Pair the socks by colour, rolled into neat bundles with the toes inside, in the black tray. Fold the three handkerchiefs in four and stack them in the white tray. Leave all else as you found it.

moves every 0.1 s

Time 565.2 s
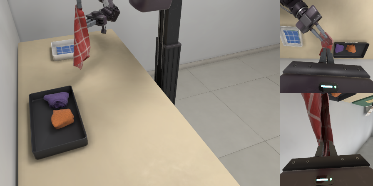C537 R426614559453500412588499453017e440612693 L424589556495600498530500405002e490509516

hold
hold
hold
hold
hold
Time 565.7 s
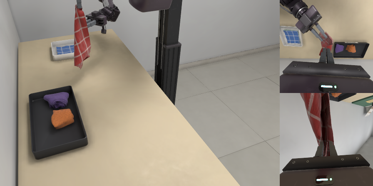C537 R426614559453500412588499453017e440612693 L424589556495600498530500405002e490509516

hold
hold
hold
hold
hold
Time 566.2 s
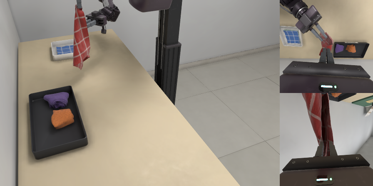C537 R426614559453500412588499453017e440612693 L424589556495600498530500405002e490509516

hold
hold
hold
hold
hold
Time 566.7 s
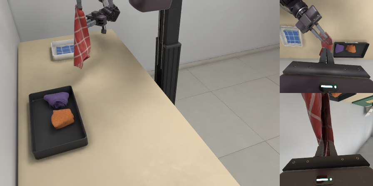C537 R426614559453500412588499453017e440612693 L424589556495600498530500405002e490509516

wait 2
R501499497
R500499494
R499499492
R498499493500500501497
R498500493
